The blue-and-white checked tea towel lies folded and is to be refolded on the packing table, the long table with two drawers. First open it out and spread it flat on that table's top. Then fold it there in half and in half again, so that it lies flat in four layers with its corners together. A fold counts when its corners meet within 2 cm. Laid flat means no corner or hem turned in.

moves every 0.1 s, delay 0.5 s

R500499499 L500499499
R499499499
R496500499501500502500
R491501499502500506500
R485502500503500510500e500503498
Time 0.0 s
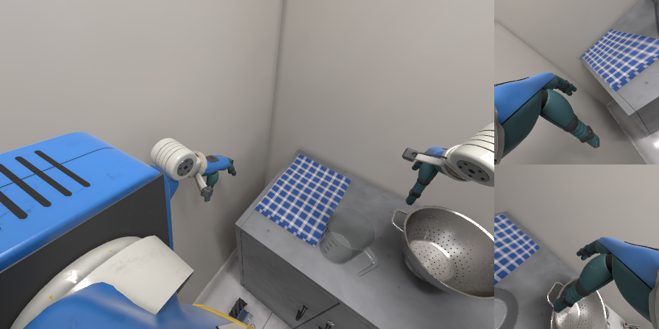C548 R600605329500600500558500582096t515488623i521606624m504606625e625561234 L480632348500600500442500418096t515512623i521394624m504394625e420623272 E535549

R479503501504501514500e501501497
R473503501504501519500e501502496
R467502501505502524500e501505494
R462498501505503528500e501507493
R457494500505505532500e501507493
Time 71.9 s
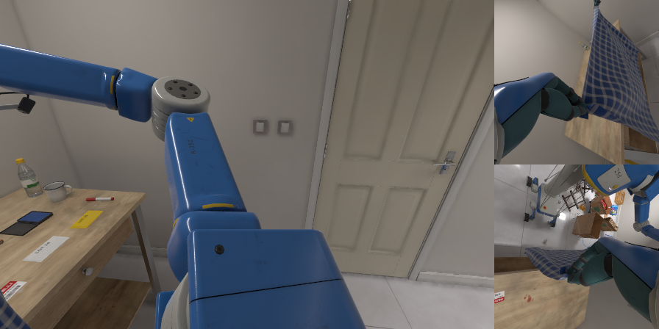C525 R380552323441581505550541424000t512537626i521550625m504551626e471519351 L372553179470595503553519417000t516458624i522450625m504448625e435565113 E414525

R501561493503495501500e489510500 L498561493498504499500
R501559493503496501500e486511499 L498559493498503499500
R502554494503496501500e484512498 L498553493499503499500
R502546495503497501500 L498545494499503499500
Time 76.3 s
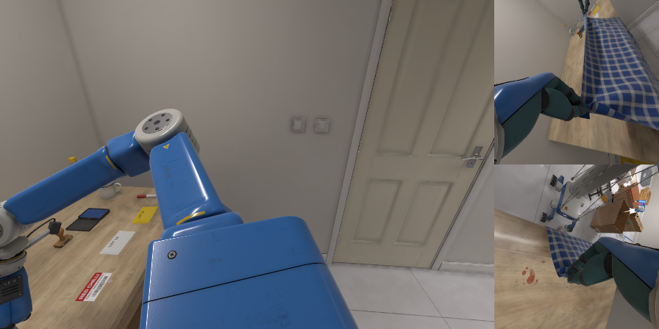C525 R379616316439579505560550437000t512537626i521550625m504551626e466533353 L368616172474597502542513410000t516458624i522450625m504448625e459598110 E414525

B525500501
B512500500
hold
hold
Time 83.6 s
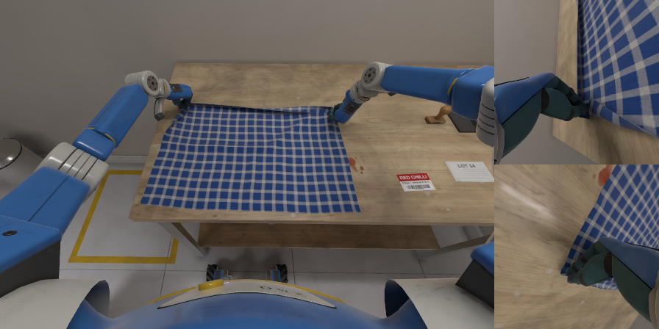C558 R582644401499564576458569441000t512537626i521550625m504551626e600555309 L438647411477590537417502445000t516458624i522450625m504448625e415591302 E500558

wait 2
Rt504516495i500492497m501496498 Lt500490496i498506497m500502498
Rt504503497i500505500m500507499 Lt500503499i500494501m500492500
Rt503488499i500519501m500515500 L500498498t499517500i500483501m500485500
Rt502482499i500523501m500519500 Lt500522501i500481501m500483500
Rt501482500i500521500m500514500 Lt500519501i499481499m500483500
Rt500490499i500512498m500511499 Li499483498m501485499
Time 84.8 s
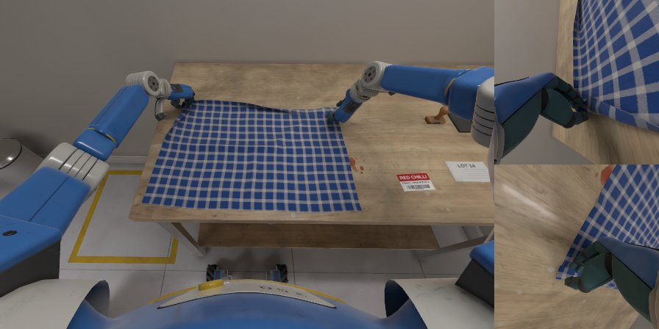C558 R582644402499564577458569441027t515525625i521567627m504567626e599556309 L438647411477590537417502445025t515474625i522434626m504433625e415591302 E500558

Li500501501m500502501
Li500502502m500504501
Li500503501m500504500
Li500503501m500505500
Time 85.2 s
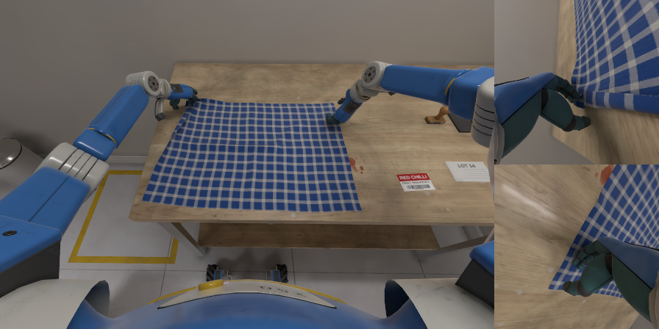C558 R582644402499564577458569441040t515519625i521574625m504574625e599556309 L438647411477590537417502445046t515480625i521420623m504419624e415591302 E500558

Li500503501m500504500
Li500503501m500504500
hold
R500498500 L499498498i501501500
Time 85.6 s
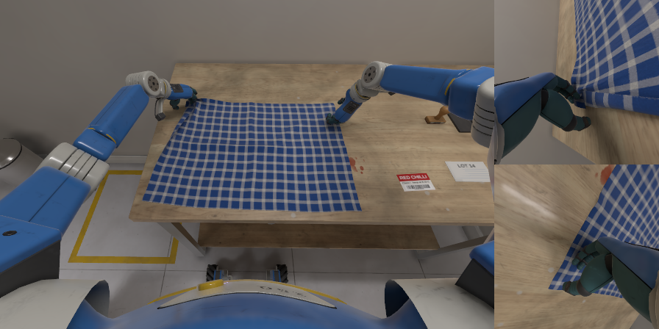C558 R582644402499564577458569441040t515519625i521574625m504574625e599556309 L438647411477590537417502445044t515481625i521421625m504421625e415591302 E500558

R501498503502501500500 L498496499
R502498507503501501500 L497493500
R504499512505502502500 L496490500
R506499518507502503500 L496487500i500500499
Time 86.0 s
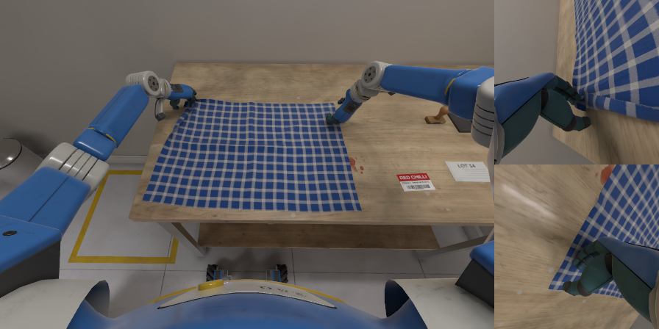C558 R582644402499564577458569441040t515519625i521574625m504574625e599556309 L438647411477590537417502445040t515481625i521425626m504425626e415591302 E500558

R507498524508503504500 L495483501m500500499
R506496523508503504500 L496483501
R503495514505502503500 L497487500i499499500
R502494506503501502500 L498491499
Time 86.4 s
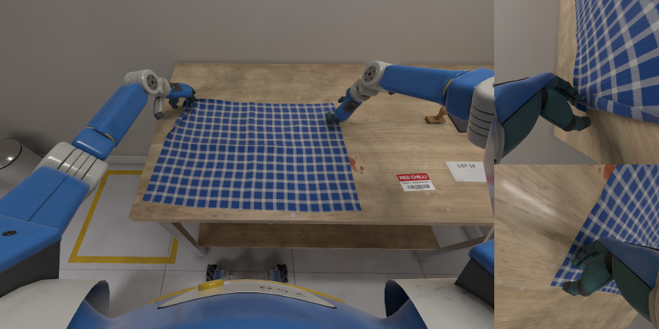C558 R583644404499562578457571444040t515519625i521574625m504574625e599557309 L437645412477590537417502445039t515480625i522426626m504426625e415591302 E500558

R501493504502501501500 L499492499
R500494505502501501500e490511502 L500493498
R501494505502501502500e489515501 L500493499m500500501
R498493505502501502500e489518500 L499493499i500499501
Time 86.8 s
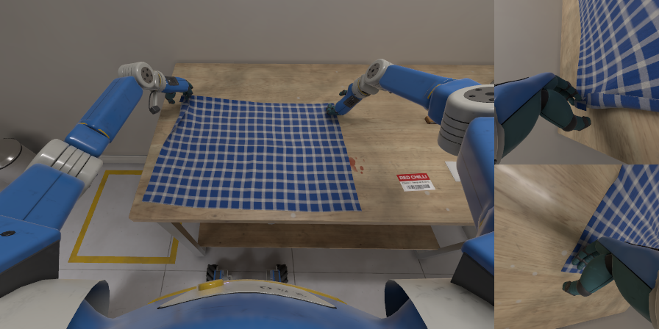C558 R586644414499554584451573453040t515519625i521574625m504574625e593564311 L436640412477590537417502445039t515480625i522427625m504426625e413589302 E500558

R498491505502501502500e487518500 L499493499
R503493502501503503500e485516501 L499492498
R508484502499507507500e486503506 L497485498
R507470504497509512500 L497479498
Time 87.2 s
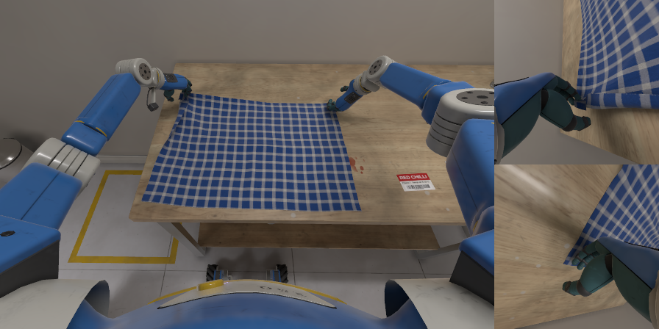C558 R586642417499552586449573455040t515519625i521574625m504574625e591566312 L436637412477590537417502445039t515480625i521426625m504426625e412588302 E500558

R503459502495512516500 L497477496500498499500
R500459496493516519500 L498480494500496498500
R498467490493521520500 L497485492499494497500i500500499m500500499
R496475487493524520500 L499488491499491495500
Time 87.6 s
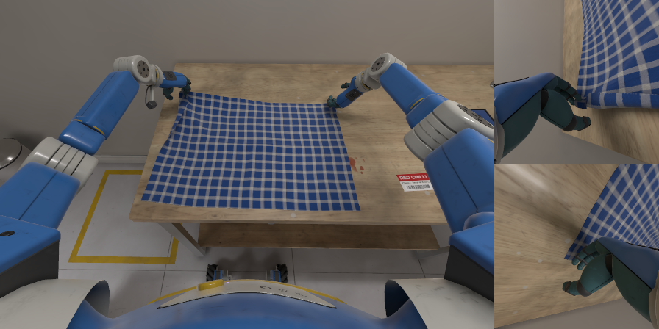C558 R587640419500551586444571458040t515519625i521574625m504574625e587573311 L435635412477590537417502445040t515480625i521425626m504425626e411588302 E500558

R494486485493527520500 L498492489499488494500
R492492485494530520500 L497495489499486493500m501501500
R490496485494531520500 L496497489499486492500
R490495486494530520500 L497497489499486492500
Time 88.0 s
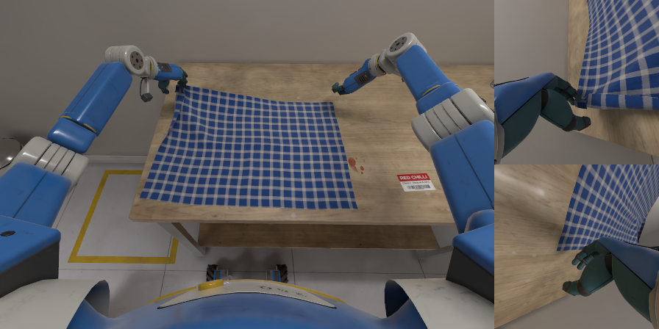C558 R589626419503558581422553466040t515519625i521574625m504574625e588569312 L434627411478591536419503442040t515480625i521425626m504425626e408586301 E500558

R491495486494531520500 L497496489499485492500
R491496485494531520500 L497496489499485493500
R492496485494531520500 L497497489499485493500i500500501m499500500
R492496486493531520500e508507487 L497496489499485492500
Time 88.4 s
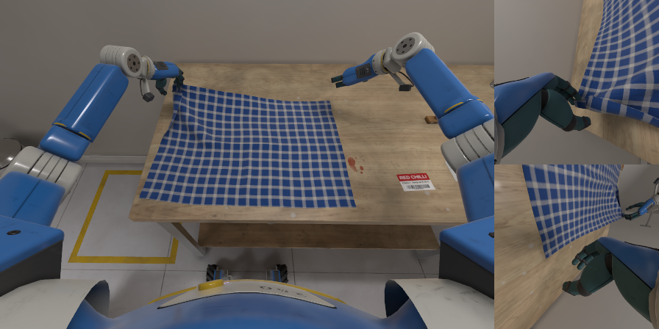C558 R586622414516568572404527497040t515519625i521574625m504574625e601574303 L433625407480593531430509429040t515480625i521426625m504425625e404588298 E500558

R492496486493531520500e504509489 L497496489499486492500
R493496486494531520500 L496497489499486492500
R493496486494531520500 L497497489499485493500
R493496486493531520500 L496497488498485493500
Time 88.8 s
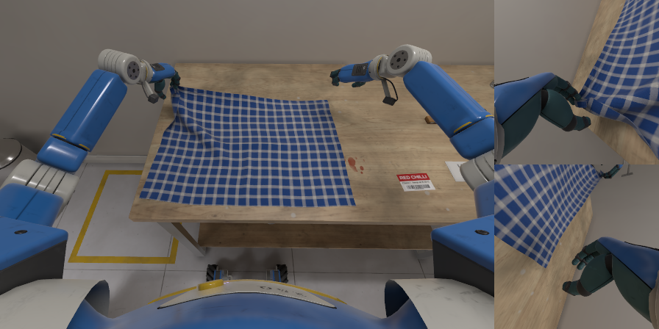C558 R583621408524579556407502537040t515519625i521574625m504574625e608577294 L432624403484595526448514416039t515480625i521426625m505426625e403592293 E500558

R493496486493531520500 L497496489499485492500i501499500
R494497486494531519500 L497497489499486492500
R495497487495528517500 L498497490499487493500
R496497489495523514500 L497497492499490495500
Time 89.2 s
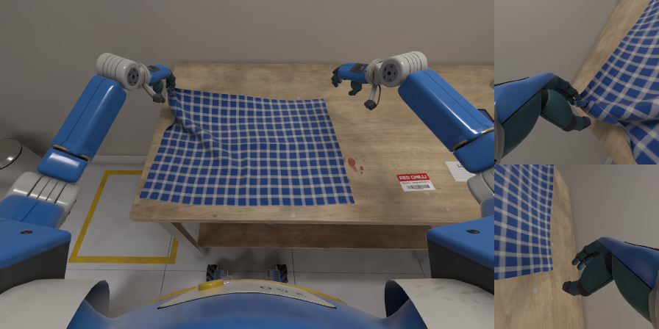C558 R581620402521590539434484573040t515519625i521574625m504574625e612581289 L431623399490597522468518407039t515480625i521426626m504426625e402596289 E500558

R497498492496517511500 L498497494499492496500i499500499
R498498494498511507500 L499498495499495498500
R498498497499505503500 L499498497500498499500
hold
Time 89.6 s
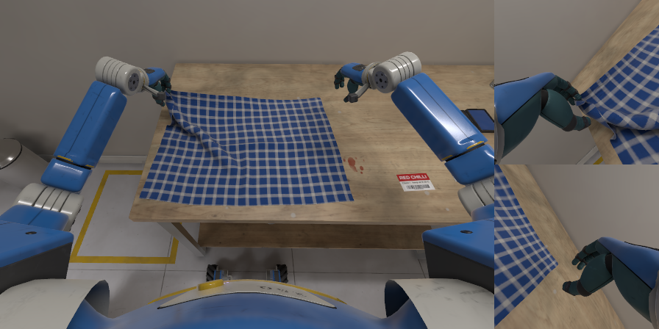C558 R578620396509597523476480595040t515519625i521574625m504574625e610587285 L431623394497598519490518402040t515480625i522425626m504426625e404600286 E500558

hold
hold
hold
R500499499 L500499499t500502500i500499501m501499500
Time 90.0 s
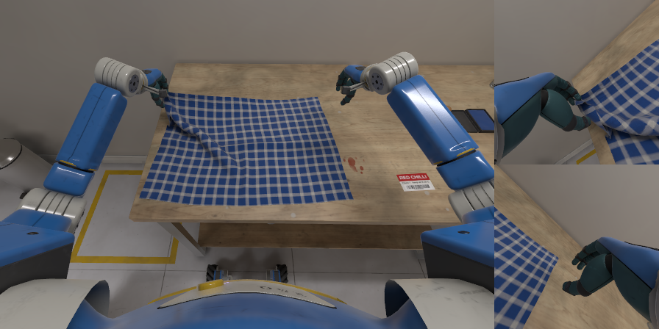C558 R577619393500598518499482598040t515519625i521574625m504574625e608591284 L430622392500599517500517401040t515480625i521426625m504426625e405602284 E500558

R499501502501500500500 L499500501500501502500t500513500i500485501m501486500
R497504506502500500500 L499502502499504504500t500525500i500470499m501474500
R493508513504500500500 L497504505499507506500t500526499i499463494m501462497
R492511519505500500500 L496506507498510509500t500520498i499471492m500466495
R490514522506500500500 L495508509498512511500t500511498i499483493m500485498
R490515523506500500500 L495508510498513511500i500498499m499503501
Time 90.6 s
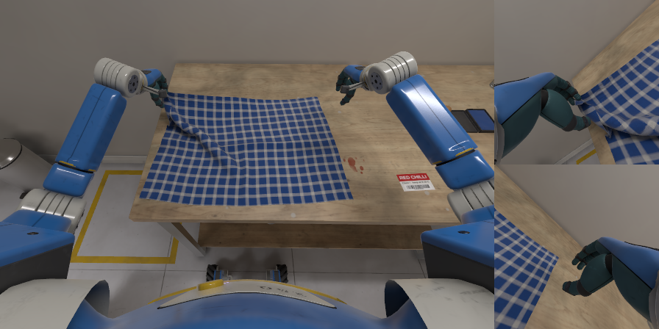C558 R576619393500598517500483598040t515519625i521574625m504574625e608591284 L430622392500598517500517402040t515481625i521425625m504425625e405603284 E500558

R489516523507500500500 L495509509498513511500i501508504m499510503
R490515523507500500500 L495509508498513511500i501511505m499508502
R490516523507500500500 L495509509498513512500m500504501
R490514524507500500500 L495509509498513512500i500504502
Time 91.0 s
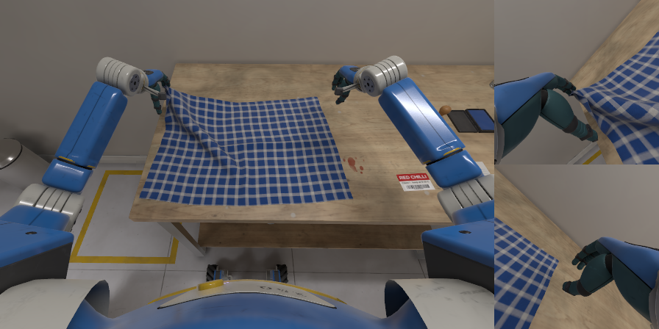C558 R574623399500598522500478598040t515519625i521574625m504574625e604593287 L429624395493598516490515402096t515507624i521389621m505388624e404600286 E500558

R490516524506500500500 L495508509498513512500
R490515523506500499500 L495508508498512511500
R492515519506500499500 L496508508498510509500
R493514515505500500500 L497508507498508508500
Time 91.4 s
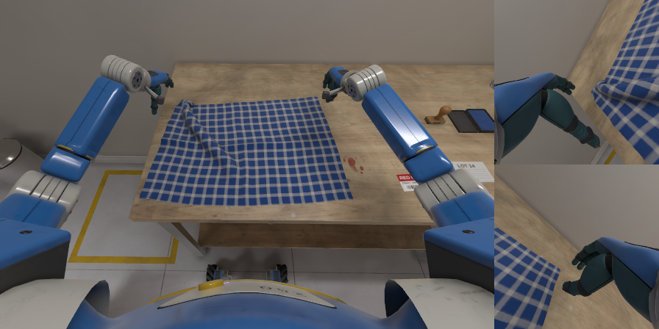C558 R570630409499595530500470595040t515519625i521574625m504574625e596596291 L426628399480597515470509405096t515513623i521390622m504392625e403596290 E500558

R496514508 L498507506499506505500
R498513503 L500506505
R500513500501500500500 L501505504
R500511499 L501504504
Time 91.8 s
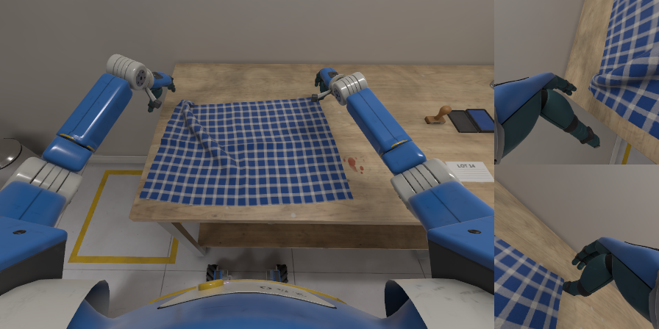C558 R566637419500593538500462593040t515519625i521574625m504574625e587596297 L424633403467593517453499412096t515512623i521394624m504393625e404592295 E500558

R500509498 L500503503
R500505498 L500502502
L500500500
hold
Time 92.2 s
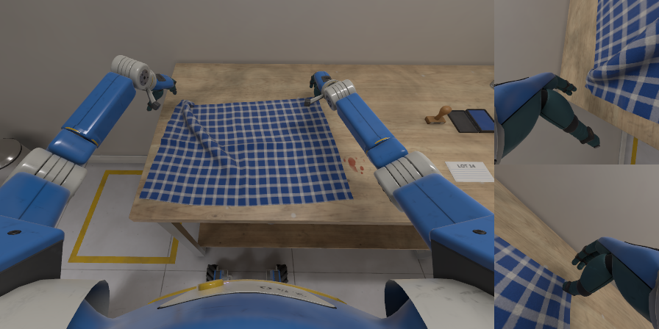C558 R564643424500591542500458591040t515519625i521574625m504574625e580596301 L422636406462591518446494416096t515512623i521394624m504393625e407590298 E500558

hold
R501500499
hold
hold
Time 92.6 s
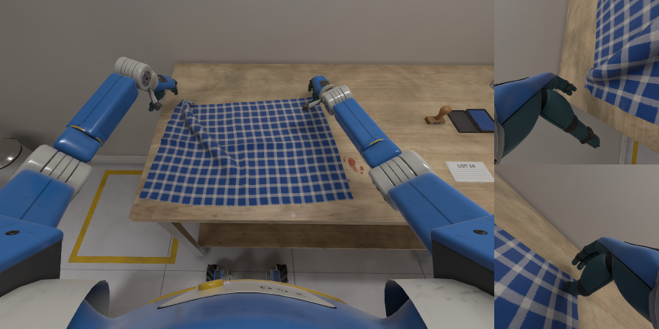C558 R564647424499591542499458591040t515519625i521574625m504574625e578596301 L423638408462591518446494416096t515512623i521394624m504393625e409590299 E500558

Rt500498500
L501499500
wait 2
Rt500498500 L501498499
hold
Rt500497500
L500499500
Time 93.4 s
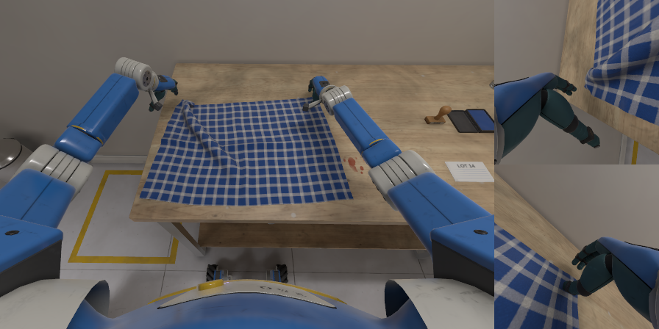C558 R564647424500591542499458591039t515520624i521574625m504574625e578596302 L423638408462591518446494416096t515512623i521394624m504393625e409590300 E500558

R503500499 L501500500
R506500499 L501502502
R509500498 L501505503
R511500498 L502507505
R513500498 L502508506
R515500499 L502508506500500501500
R516500499 L502509507
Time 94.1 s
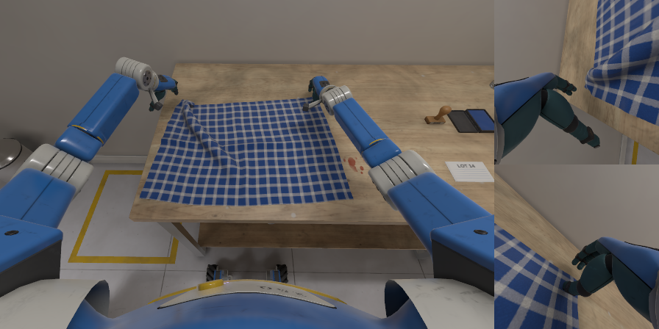C558 R564647424499591542499458591040t515519624i521574625m504574625e578596302 L423639408462591518446494416096t515512623i521394624m504393625e409590300 E500558

R515500499 L502509507
R512500499t498498500 L501507506
R510500498 L501506503
R507500498 L501503502
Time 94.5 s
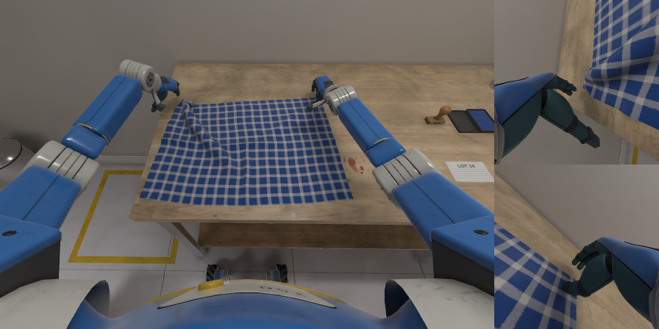C558 R568647424499591542499458591040t516519624i521574625m504574625e580595302 L423642410462591518446494416096t515512623i521394624m504393625e412589302 E500558

R504500498t498498501 L501501500
L501499500
Rt498497501
hold
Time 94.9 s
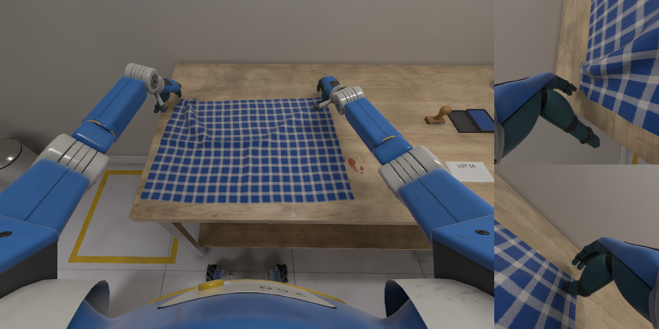C558 R573647425499591542499458591040t516519624i521574625m504574625e582593302 L423646413461590518446493416096t515512623i521394624m504393625e417588305 E500558

Rt497497500
hold
L501497498
Rt498497500 L500494496
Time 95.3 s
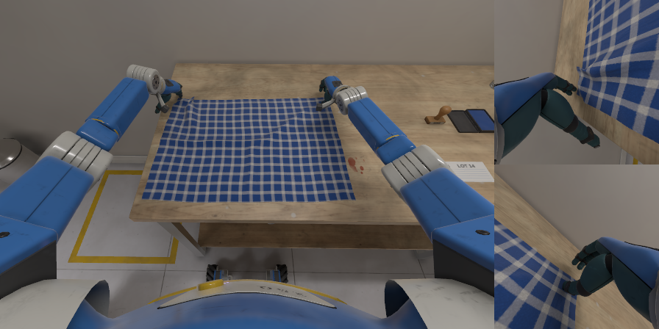C558 R575647424499591542500458591039t516520625i521574625m504574625e583593302 L423647414461590518446494416096t515512623i521394624m504393625e418587306 E500558

L499492493
L499491488
L500493485
Rt499496500 L501498484
L501503486
L502508491
L501510495
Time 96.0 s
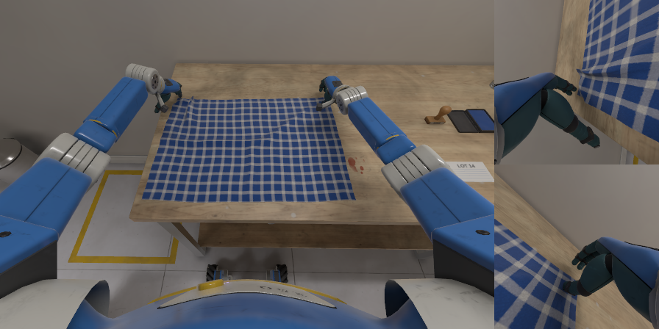C558 R575647424499591542500458591039t515520624i521574625m504574625e583593302 L423646413461590518446494416096t515512623i521394624m504393625e416588304 E500558

L501508498
L501506499
L501502499
hold
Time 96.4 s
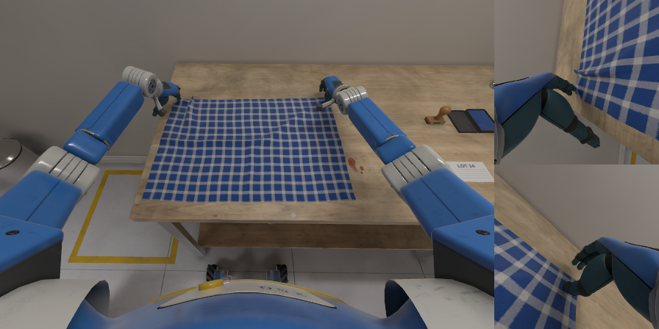C558 R575647425500591542500458591040t515519624i521574625m504574625e584593302 L423645408461590518446494416096t515512623i521394624m504393625e411592299 E500558

hold
hold
L500500499
L501501499
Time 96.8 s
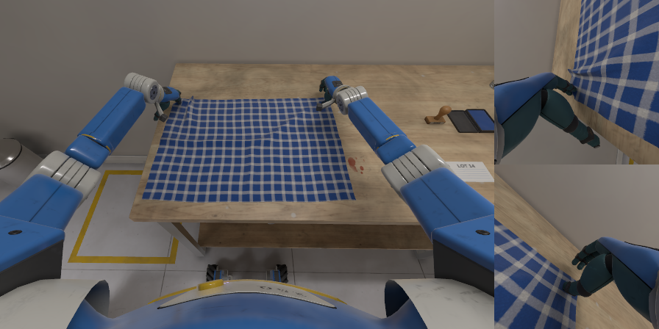C558 R575647425500591542500458591040t515519624i521574625m504574625e583593302 L423649407461590518446494416096t515512623i521394624m504393625e412593298 E500558

L501501499
Rt500497501
hold
hold
Rt500497500 L500501500i501500500
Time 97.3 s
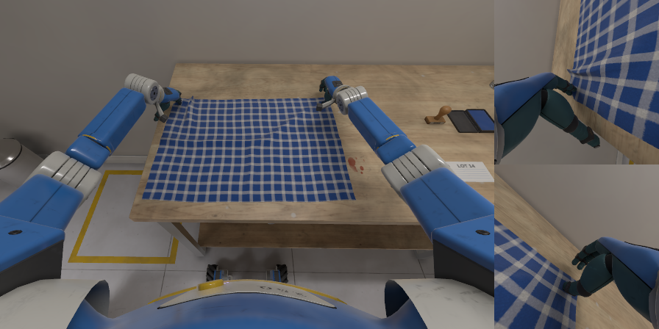C558 R575647425500591542500458591040t515519624i521574625m504574625e583593302 L423649407461590518446494416096t515512623i521394624m504393625e411593298 E500558

L500502500
hold
L500502499
hold
Li502499500
hold
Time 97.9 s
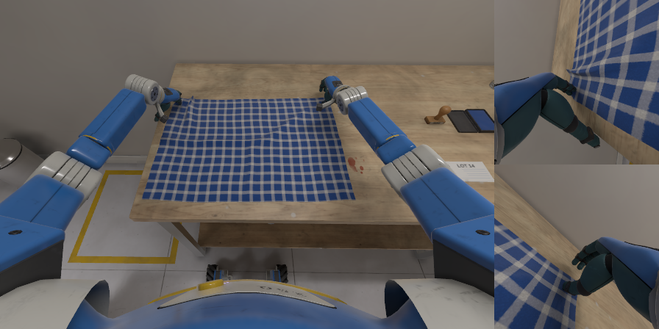C558 R575647425500591542500458591040t515519625i521574625m504574625e583593303 L424650407461590519446494416096t515512623i521395624m504393625e412593299 E500558

L499502499i502499500
L498501500i503499500
L495501500
L493501500
L490502501
L488502501
L487502501
Rt499496500 L488502501i500503501
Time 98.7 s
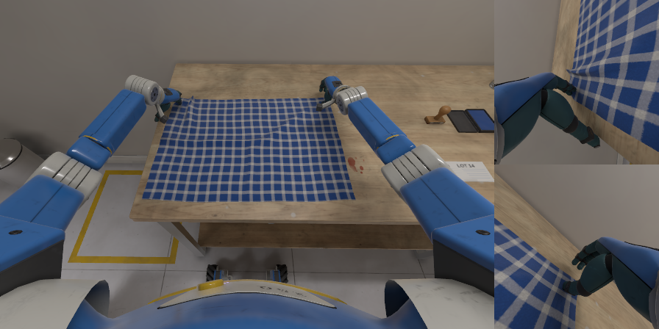C558 R575647425500591542500458591040t515519624i521574625m504574625e583593303 L423650407462590519446495416096t515512623i521394624m504393625e412594299 E500558

L490501500i500504502
L492501500i499505502
hold
Li500505502
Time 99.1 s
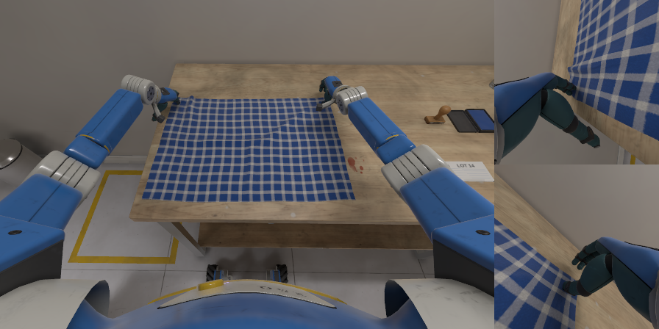C558 R575647425499591542500458591040t515519624i521574625m504574625e583593303 L420650407462590519446495416096t515512623i523391623m504393625e411593299 E500558

L497502499
hold
Rt499497501
Rt499498500 L497501499t500489502i500508502m500506500
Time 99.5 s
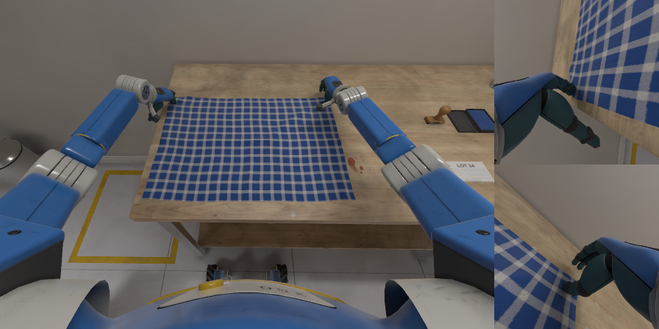C558 R575647425499591542500458591040t515519624i521574625m504574625e583593303 L417650408462590519445495416096t515513623i522392623m504393625e410592299 E500558

R500497499t500503500i500497500m500498500 L498498498t500483502i500513502m500513500
R500492498t500501500i500500501m501500500 L498494498i500512501
R499484497t500505500i500497500m500498500 L499487497499499500500t500489500i500513500m500512500
R499479494500500500500t500499500i500499500m500499500 L501480495500499499500t500491499i500511500m500512500
R499477487499500500500t500501500 L503476491501497497500t500490499i500512500m500512500
R499478480497500500500 L505477487501494495500t500488500i500513500m500512500
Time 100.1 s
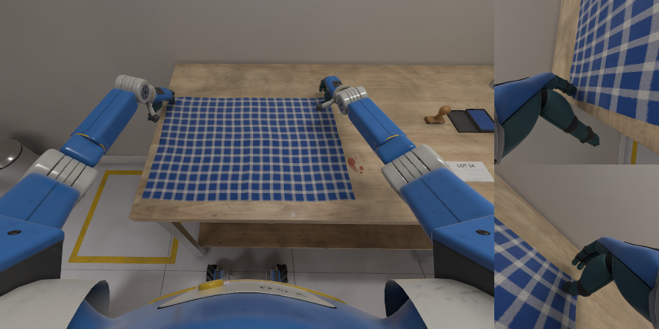C558 R575647425499591542500458591040t515519624i521574625m504574625e583593303 L417650408462590519445495416096t516507624i521395625m504396625e410592299 E500558

R499483473496500500500 L507481484501491492500t500489500i500512500m500512500
R499488469495500500500e522504481 L508486481502489490500t499500500i500501500m500501500
R498493465493500500500 L508490478503487488500t500496499i500503499m500502499
R498493464493500500500 L509491477503486488500t500498500i500504500m500504500
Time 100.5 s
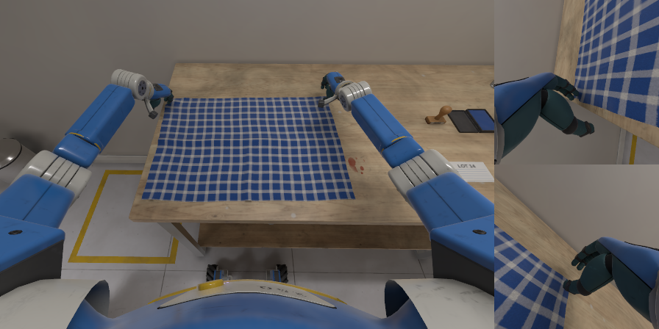C558 R575642423500591542500458591036t515521624i521572625m504572625e586593299 L417645406463591518446495416064t516491624i521412625m504413625e408591297 E500558

R498494463493500500500 L509492476502486487500i500505500m500505500
R498494463493500500500 L509492477502486487500t500498500m500504500
R498494463493500500500 L509492477502486487500t500496500i500502500m500501500e497514480
R498493464493500501500 L508491477503486488500t500501500i500499500
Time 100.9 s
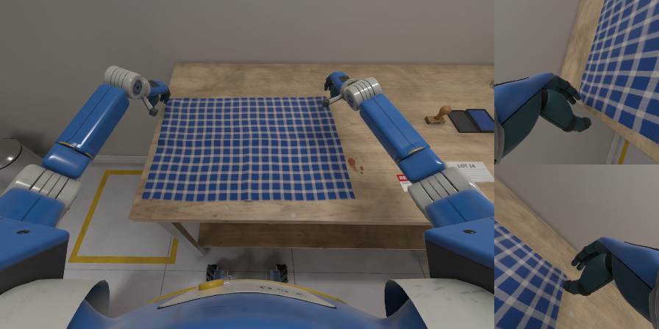C558 R575636412500593536500464593035t515522624i521572625m504572625e595596292 L420638400471594516458503409045t515483624i521422625m504422625e403594292 E500558

R499494467494500501500 L507492478502487489500t500496500i500503500m500502500
R499495472495500500500 L506494482502490491500t500501500i500501500m500501500
R499497480496500500500 L505495487501493493500i500501500
R499497487497500500500 L503497491501495495500i500499500
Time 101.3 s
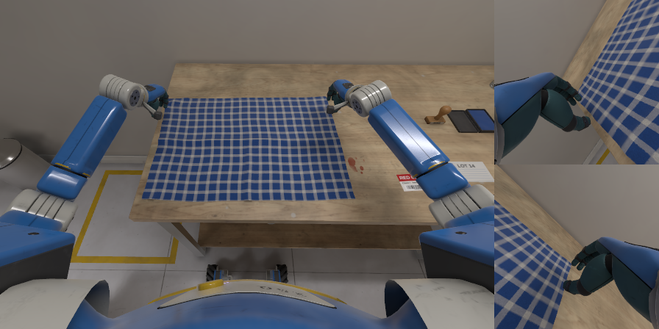C558 R574634397500596527500473596035t515522624i521572625m504572625e603597283 L424636391486598515478512403037t515480624i521427625m504427625e401601282 E500558

hold
R499498498
R500498499
L500498499
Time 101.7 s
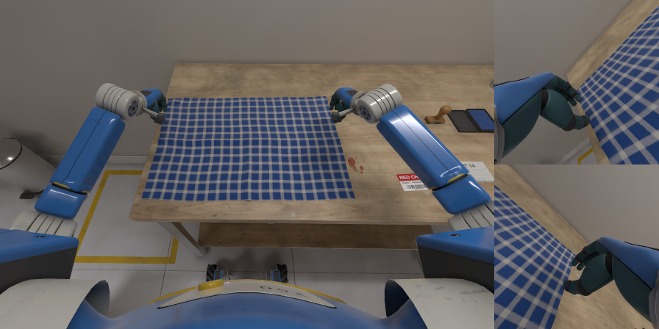C558 R574632384500598519500481598035t515522624i521572625m504572625e609597276 L427633383497599517497517402034t515478624i521429625m504428625e401606275 E500558

hold
B497500500
B487500500
B472500500
